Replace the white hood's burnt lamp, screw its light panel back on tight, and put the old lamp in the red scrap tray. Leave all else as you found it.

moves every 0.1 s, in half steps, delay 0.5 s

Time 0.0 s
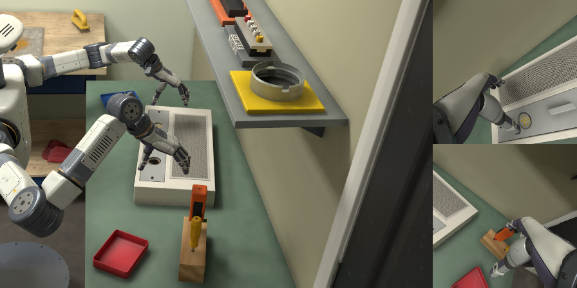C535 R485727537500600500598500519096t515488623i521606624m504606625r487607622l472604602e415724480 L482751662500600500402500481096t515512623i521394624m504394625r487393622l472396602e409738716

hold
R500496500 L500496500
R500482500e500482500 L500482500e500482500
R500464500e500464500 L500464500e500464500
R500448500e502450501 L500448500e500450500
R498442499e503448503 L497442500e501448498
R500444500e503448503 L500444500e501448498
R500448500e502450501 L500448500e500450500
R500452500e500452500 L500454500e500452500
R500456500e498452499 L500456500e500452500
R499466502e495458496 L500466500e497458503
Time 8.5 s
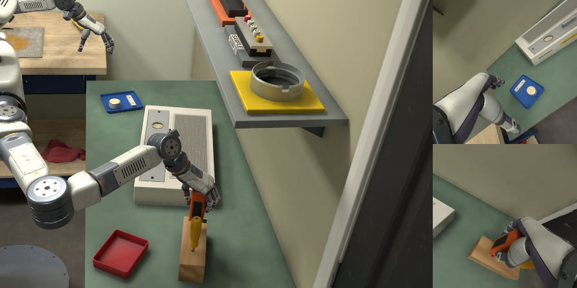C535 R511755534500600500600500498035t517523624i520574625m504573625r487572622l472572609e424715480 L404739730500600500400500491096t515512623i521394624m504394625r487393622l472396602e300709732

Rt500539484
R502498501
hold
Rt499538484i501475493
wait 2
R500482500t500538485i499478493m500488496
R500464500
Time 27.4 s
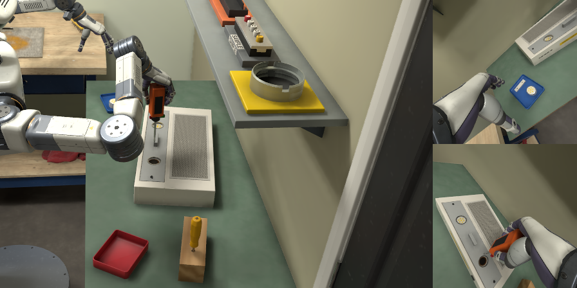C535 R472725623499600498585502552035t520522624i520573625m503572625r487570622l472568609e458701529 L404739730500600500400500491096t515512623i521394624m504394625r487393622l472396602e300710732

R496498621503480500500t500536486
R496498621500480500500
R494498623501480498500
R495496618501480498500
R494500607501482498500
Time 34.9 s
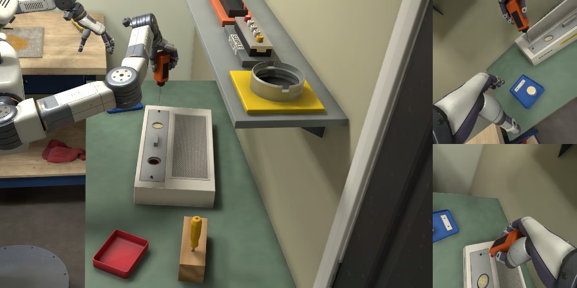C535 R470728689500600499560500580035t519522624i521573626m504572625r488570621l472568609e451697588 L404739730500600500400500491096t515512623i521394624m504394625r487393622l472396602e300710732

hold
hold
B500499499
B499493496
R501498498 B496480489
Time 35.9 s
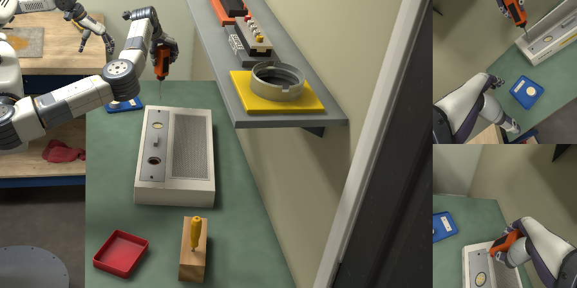C535 R470723688500600499560500580035t519522624i520573625m504572625r488570621l472568609e449691587 L405739729500600500400500492096t515512623i521394624m504394625r487393622l472396602e300710731

B494443468
B497449472
B498460478
B499474485
L496502507 B500489493
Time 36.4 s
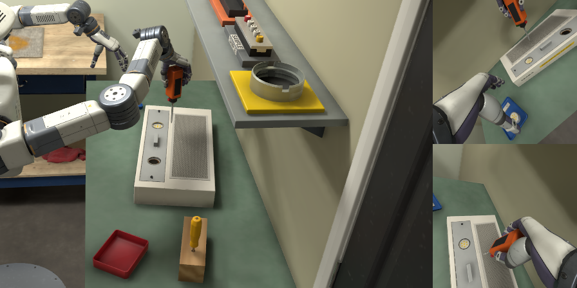C535 R485723645500600499568500573035t519522624i520573625m504572625r488570621l472568609e453691552 L424739693500600500400500502096t515512623i521394624m504394625r487393622l472396602e318710710

hold
hold
hold
hold
hold
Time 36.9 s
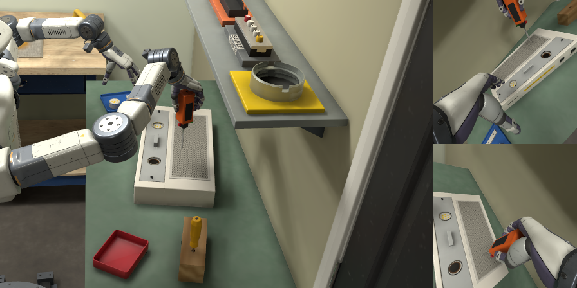C535 R496723611500600500574500567035t519522624i520573625m504572625r488570621l472568609e455691518 L438738664500600501401500511096t515512623i521394624m504394625r487393622l472396602e336710688

hold
hold
hold
hold
hold
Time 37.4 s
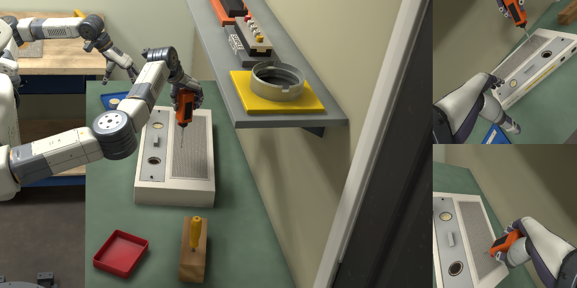C535 R495723613500600499574500567035t519522624i520573625m504572625r488570621l472568609e455691518 L438739666500600500401500511096t515512623i521394624m504394625r487393622l472396602e336710688

hold
Lr500501500
Li501500500m501500500r500518501l500505503
Li502500500r501548490l503533506
Li502500500m502500500r502562461l507560489
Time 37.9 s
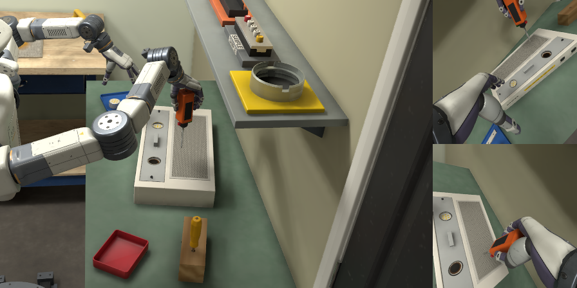C535 R495723613500600499574500567035t519522624i520573625m504572625r488570621l472568609e455691518 L438739666500600500401500511096t515512623i521394624m504394625r487393622l472396602e336710688

Lr502543450l507557460
Lr501517458l502529455
Lr501502481l500505470
Ll500498489
R498498499 Lt500496501i501506501m500505500r500500497l501499496
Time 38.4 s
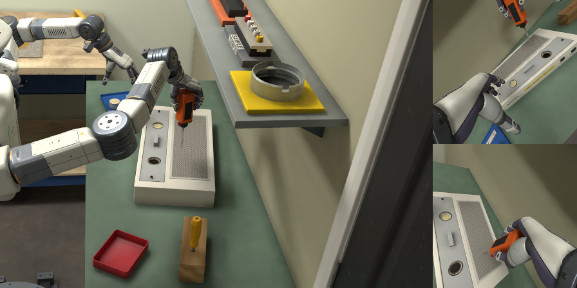C535 R495723613500600499574500567035t519522624i520573625m504572625r488570621l472568609e455691518 L438739666500600500401500511096t515512623i522395624m505394625r488416622l473406607e336710688

R493496486500502500500 L503500497t500488501i501515501m500512500l501500498
R484496469500506500500 L505502494i500514501m500512500r500500499
R472494440500510500500 L509504492t500487500i500511500m500512500
R461494416500514500500 L512506489500498500500t500488500i500511500m500512500
R454494399500518500500 L516506484t500487500i500511500m500512500
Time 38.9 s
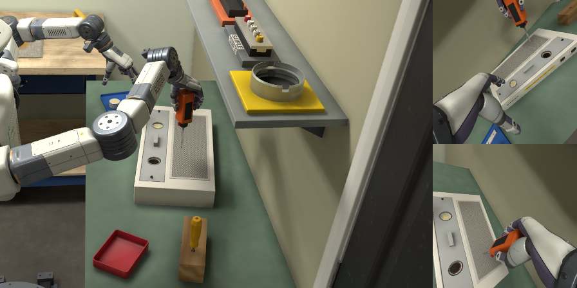C535 R495723613500600499574500567035t519522624i520573625m504572625r488570621l472568609e455691518 L438739666500600500401500511096t515512623i523394624m506394625r490460568l478461561e336710688

R449494393500520500500 L519508480500496500500t500487500i500511500m500512500
R447492391500520500500 L524510478t500489500i500512500m500512500
R446492390499520502500 L528514479500496500500t500490500i500505500m500512500
R449492390499520502500 L532514474t500492500i500506500m500505500
R450494388499520502500 L534514471500496500500t500498500m500504500
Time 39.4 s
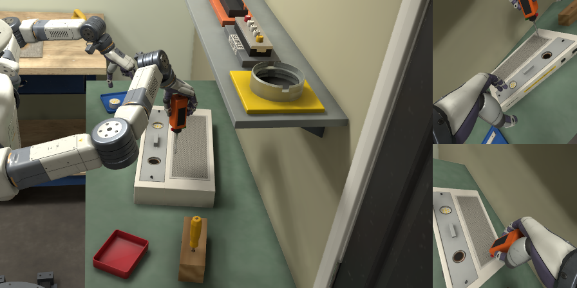C535 R489723601500600500579500561035t519522624i520573625m504572625r488570621l472568609e457690507 L440740664500600500400500510063t515493624i524416626m506413625r490460566l479461560e338711688

R454494386499520502500 L534514471t500497500
R458494385499520502500 L534516471500496500500t500496499i500503499m500504499r500500499
R462494383499520502500 L534516471501496498500t500498500i500501500m500501500r500499500
R465496383499520502500 L534516471501496498500r500500501
R471496382499520502500 L534516471500496500500i500499500r500500501
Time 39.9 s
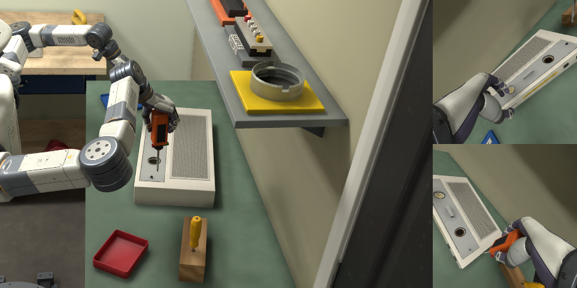C535 R477722574501600500588499547035t519522624i520573625m504572625r488570621l472568609e456686482 L447743659500600499400500507034t515477624i524429626m506429625r490460566l479461560e346714690

R475496380499522502500 L534516471500496500500
R477496380499522502500e437516404 L534516471500496500500
R482496378499520502500e429522404 L534516471500496500500
R486498379499520502500e425530409 L534516471500496500500
R490500380500520500500e419540412 L534516471500496500500
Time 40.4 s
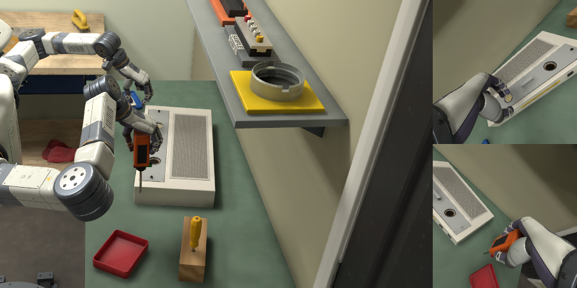C535 R468721547501600500595499532035t519522624i520573625m504572625r488570621l472568609e449687458 L455747652501600500400501504029t515475624i524431626m506431625r490460566l479461560e358720690

R493500380500520500500e415542421 L534516471502496501500
R496498380500520500500e411546429 L534516471501496498500
R496498380499520502500e409544437 L533518473501496498500
R496500380499520502500 L529522475500496500500
R496500380497520500500 L525528479
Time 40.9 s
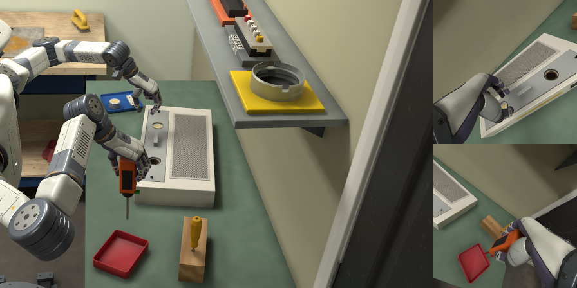C535 R463721517500600500599500515035t519522624i520573625m504572625r488570621l472568609e433692435 L464751645500600499400500501029t515476624i524431625m506431625r490460566l479461560e370725688

R497500381498520499500 L517534486500498500500
R496498382500520500500 L508536494
R495498381500520500500 L501534498
R495498384500518500500 L500528500
R496500392497516500500 L500522500
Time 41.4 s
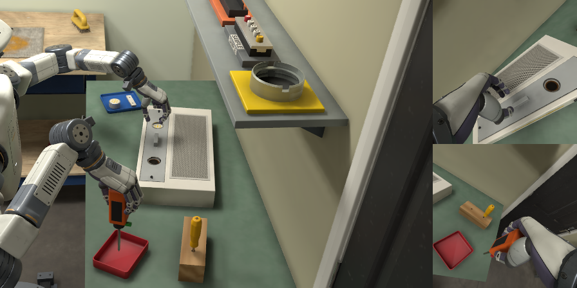C535 R462721488500600500600500498035t519522624i520573625m504572625r488570621l472568609e411703418 L472755638500600500400500497029t515476624i524431625m506431625r490460566l479461560e381729685

R499500413497514500500 L500516500
R499500439497510500500 L499512502
R500498469500506500500
hold
L500500500
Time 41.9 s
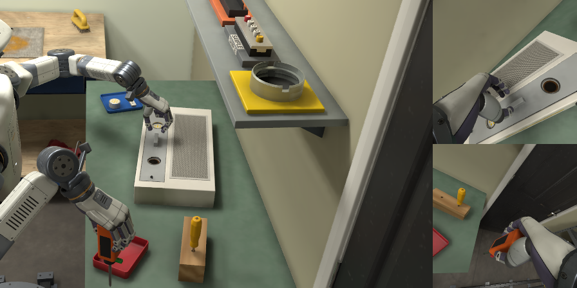C535 R461722459500600501598500482035t519522624i520573625m504572625r488570621l472568609e391715411 L473763637500600500400500497029t515476624i524431625m506431625r490460566l479461560e383732684

hold
hold
Rt500536487i501479495m500489496r500495499
hold
hold
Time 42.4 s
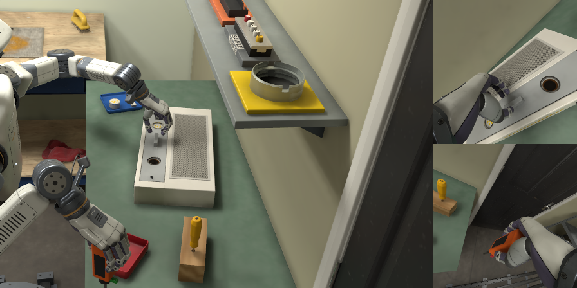C535 R461722448500600500597501476035t519522624i520573625m504572625r488570621l472568609e383718410 L473765637500600500400500497029t515476624i524431625m506431625r490460566l479461560e382733684

hold
Rt500535488i500480495m501489496
L499500502
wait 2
Rt500534488
Rt500533488i500481495
hold
L499504502
Rt500534487i500480495 L497514500
L497524500t500498500m500501500
L497532500t500493499i500503500m500503499r500500498l500500499
L499534502t500498500i500501500m500501500r500500499l501500500
L500530500t500494499i500503500m500503499r500500499l500500499e493502502
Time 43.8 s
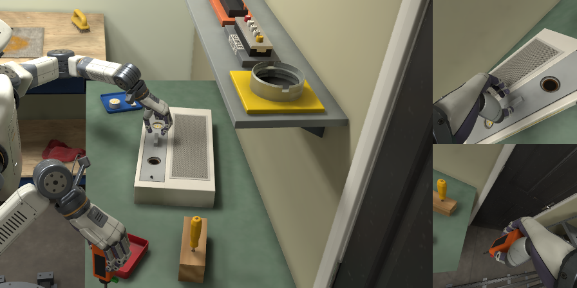C535 R461722448500600500597500476035t519522624i521573626m504572625r487570622l472568609e383718410 L473765637500600500400500497029t515476624i524431625m506431625r490460566l479461560e382733684

Rt500535487i499480495 L500522500t500499500i500501500m500501500r500500501l500500501
L500510500t500495499i499503499m500503499r500500499l500500499
Lt500503501i500500501m500499501r500500501l500500501
Li500500501
Lt500498501i500504501m500504501
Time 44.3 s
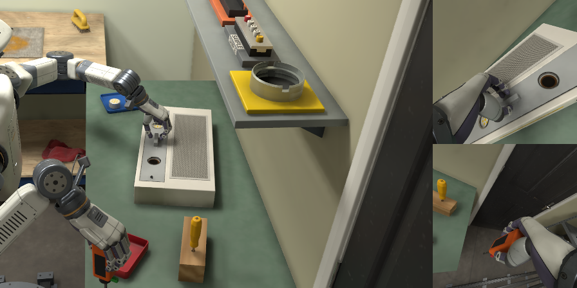C535 R461722448500600500597500476035t519522624i522573626m504572625r487570622l472568609e383718410 L473770637500600500400500497023t515471624i524433625m506433625r490460565l479461559e381735684

Li500507499
Lt500494500i500507500m500506500
Lt500495500i500506500m500506500
Lt500499500i500502500m500506500
Lt500497499i500503499m500501499
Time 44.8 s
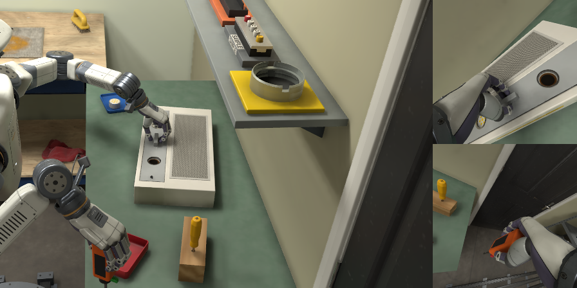C535 R461722448500600500597500476035t519522624i521573626m504572625r487570622l472568609e383718410 L473773637500600500400500497022t515471624i524434626m506434625r490460566l478461560e380735684

Lt500491497i499505498m500503498r500500498l501500498
Lt501486496i499507498m500505497r500500497
Lt501486495i499507497m500506497r500500497l501500497
Rt501535487r500494498 Lt501486495i499508497m500507497r500500497l501500497
Lr500500497
Lr500500497l501500498
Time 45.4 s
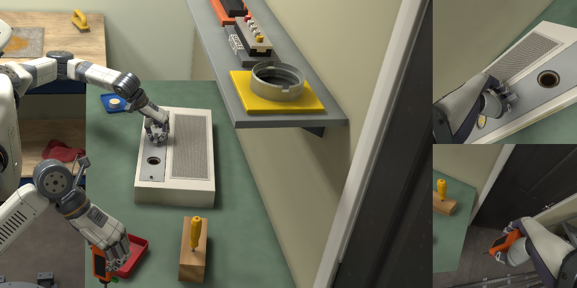C535 R461722448500600500597500476035t519522624i521573626m504572625r487570622l472568609e383718410 L473773637500600500400500497011t515467625i524441626m506441626r490460566l478461560e380735684

Lr500500497l500500498
hold
L499492502r500499497l500500498
L499482502
L500472500
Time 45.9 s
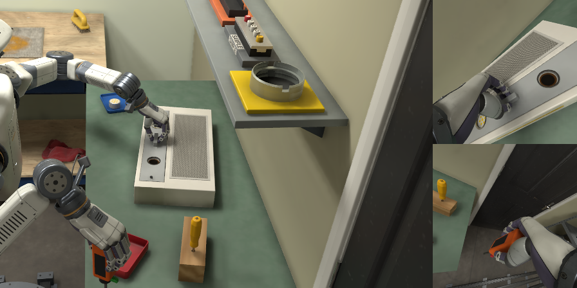C535 R461722448500600500597500476035t519522624i521573626m504572625r487570621l472568609e383718410 L473773637500600500400500497009t515465624i524441626m507441625r490460562l479461556e380735684

L500466500r499499499l500499499
L507454495500502500500
L516442490500506500500
L539454475500514500500t502486496r500499499l500499499
L559478463500522500500
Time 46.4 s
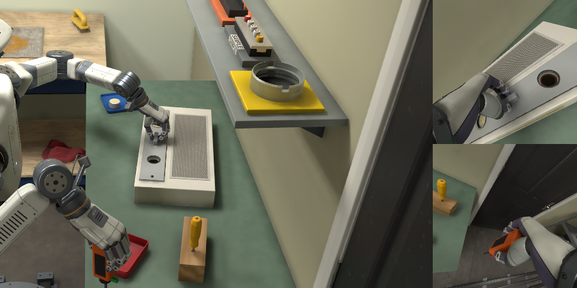C535 R462722449500600500597500476035t520522624i521573626m504572625r487570621l472568609e383718410 L473772637500600500400500497009t515465624i524441626m507441625r491460558l479461553e380735684

L574500455500526500500
L577504455500526500500r500499499l500499499
L575504453500528500500
L575502453500528500500
L575502453501528498500
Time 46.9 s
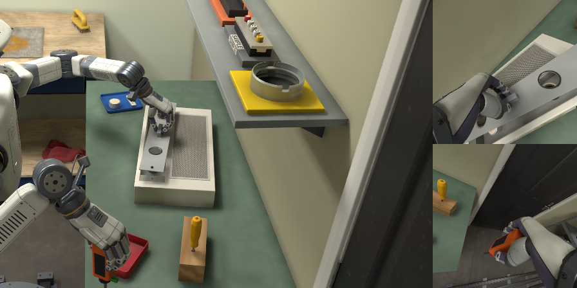C535 R461722449500600500597500476035t520522624i521573626m504572625r487570621l472568609e383718410 L476762635500600500400500501009t515466624i524442626m507441626r490459557l479460552e385732683

L573504456500526497500
L560504462500522497500
L546502473498516499500
L524498484500508500500
hold
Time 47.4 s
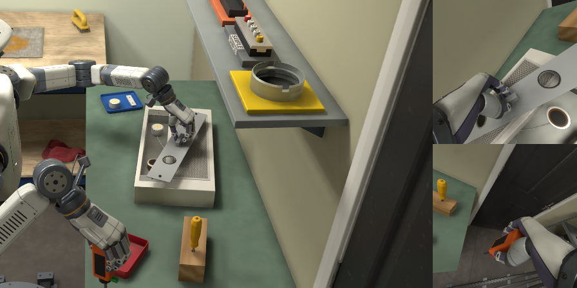C535 R461722449500600500597500476035t520522624i521573626m504572625r487570621l472568609e383718410 L496762623499600500403499526009t516466624i525442626m507441626r490457556l478458550e403735672

hold
hold
hold
hold
hold
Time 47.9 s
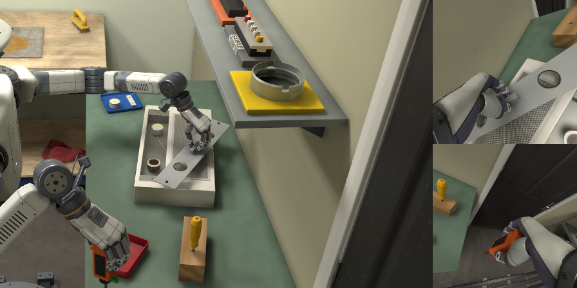C535 R462722448500600500597500476035t520522624i521573626m504572625r487570621l472568609e383718410 L508763615500600500408500539009t516466624i525442626m507441626r490457556l478458550e415735662

hold
hold
hold
L500514500t503486496e497500503
L500528500501500498500
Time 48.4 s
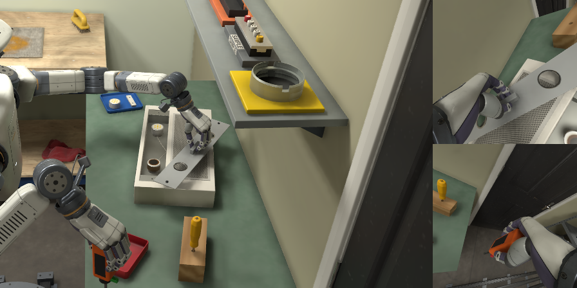C535 R462722448500600500597500476035t520522624i521573626m504572625r487570621l472568609e383718410 L508763616500600500408500539009t516466624i525442626m507441626r490457556l478458550e415735662

L500536500
L498532499501498498500
L497526500
L497522500t501489497i498506499m499505498
L499512502t500496499i499502499m500502499
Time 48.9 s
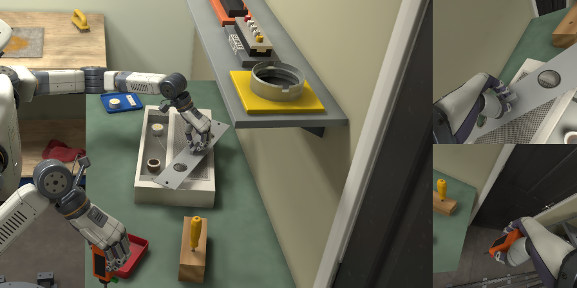C535 R461722448500600500597500476035t520522624i521573626m504572625r487570621l472568609e383718410 L508764615500600500408500539009t516466625i525442626m507441626r490457556l478458550e415735662

L500504500t500501500i500499500m500499500
Lt500503500i501497500m500497500
Lt500505500i501495500m500495500
Lt500508499i500492499m500492499r500500503l500501503
Lt499506500i499494500m500494500r500501503
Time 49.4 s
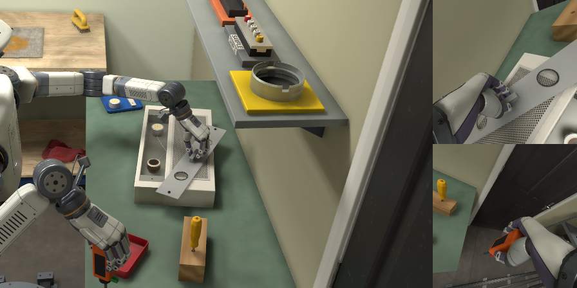C535 R461722448500600500597500476035t520522624i521573626m504572625r487570621l472568609e383718410 L508772616501600501408500538010t516466625i524441626m507441626r490457556l478458550e414738662

Lt499503500i499497500r500502507l501502506
Lt499500500r500501504l501501503
hold
Rt499536487i499479495r501495499 Lr500500502l500500502
Ll500500503
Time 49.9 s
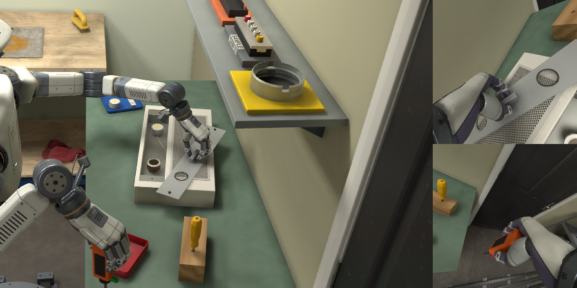C535 R461722448500600500597500476035t520522624i521573626m504572625r487570621l472568609e383718410 L508772615501600501408500538024t516473625i525434625m507434625r490458557l478459552e414738662

Lr500500502l500500502
Lr500500502l500500502
Rt499535487 L500492500
L500474500
L496458499500506500500t500511500i500489500m500489500r500501501l501500500
L486450498500516500500t500515500i500485500m500485500
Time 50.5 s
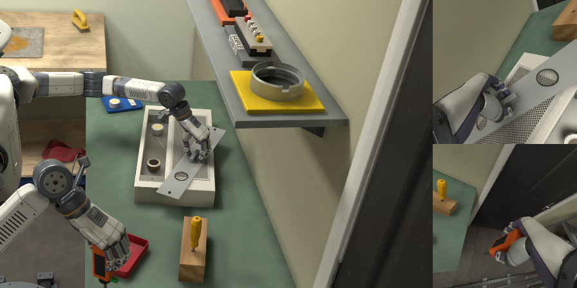C535 R461722448500600500597500476035t520522624i520573626m504572625r487570621l472568609e383718410 L508772615501600501408500538027t515474624i524432626m507432626r490459564l478460558e414738662

L478458498500528500500
L473474498500538500500
L471488497499542502500
Rt499534488i500480495 L470498496499542502500
L470500493500542500500
L468500494500542500500
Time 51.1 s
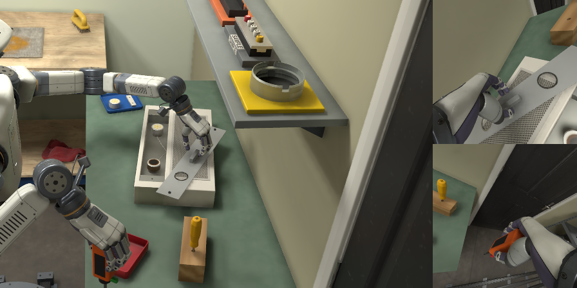C535 R461722448500600500597500476035t519522624i520573626m504572625r487570621l472568609e383718410 L507766615501600501409500542044t515482625i524423626m507423626r490460566l479460559e414736663

L468500494500542500500
L470500496500542503500
L470500496502542501500
L470500496500542500500e503494500
L468500494500542500500
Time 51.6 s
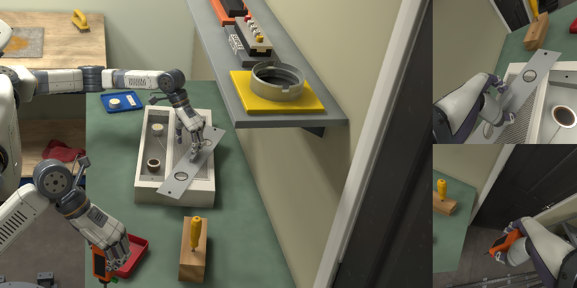C535 R461722448500600500597500476035t519522624i521573626m504572625r487570621l472568609e383718410 L500762614501600501428500569056t515489624i524418626m507417626r490460566l479460559e412735665

L470500496499542502500
L470500496499542502500
L470500496499542502500
L470500496500542500500
L470500493500542500500
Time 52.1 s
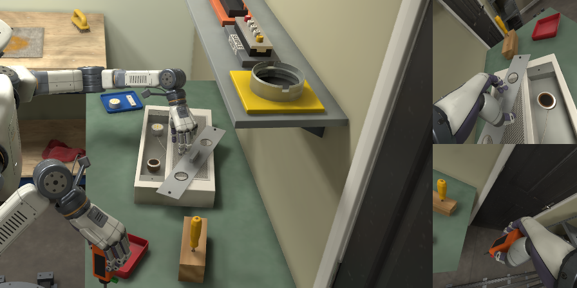C535 R461722448500600500597500476035t519522624i521573626m504572625r487570621l472568609e383718410 L494762613501600501454500589056t515489624i524418626m507417626r490460566l479460559e412736665

L468500494502542501500
L470500496502542501500
L470502496500542500500
L471502494500542500500
L470504496499542502500
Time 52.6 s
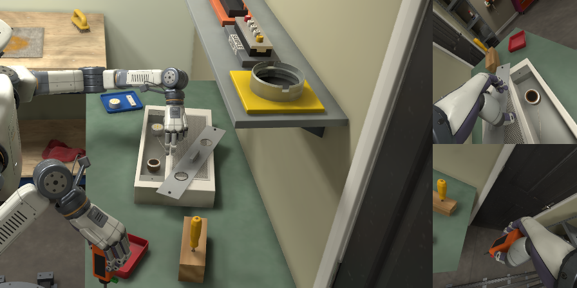C535 R461722448500600500597500476035t519522624i521573626m504572625r487570621l472568609e383718410 L486762612501600500488500599056t515489624i524418626m507417626r490460566l479460559e414736663

L471510497500540503500
L477522496502532501500
L487534497500518500500e500508497
L496532499
L499520502
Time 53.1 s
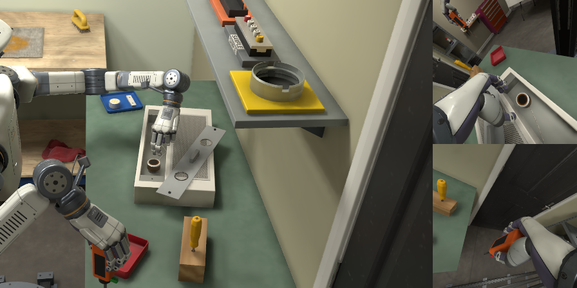C535 R461722448500600500597500476035t519522624i521573626m504572625r487570621l472568609e383718410 L479762610501600500523500597056t515489624i524418626m507417626r490460566l479460559e416736661

L500506500500500500500
hold
hold
L500512503
L502528504
